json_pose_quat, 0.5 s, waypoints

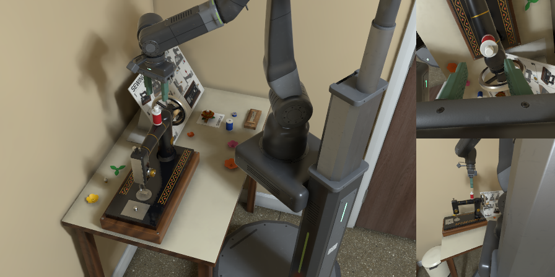R 349 298 380, 0 0 -100, 95 31 0, 50. Base. Camera -649 907 1231, 58 -47 -67, -63 -77 0
{"arm": {"position": [0.349, 0.298, 0.380], "rotation": [0.003, 0.587, 0.810, -0.001], "gripper": 0.050}, "base": [0.000, 0.000, 0.000]}

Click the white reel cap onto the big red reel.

{"arm": {"position": [0.320, 0.269, 0.415], "rotation": [-0.001, 0.587, 0.810, -0.003]}, "base": [0.000, 0.000, -0.001]}
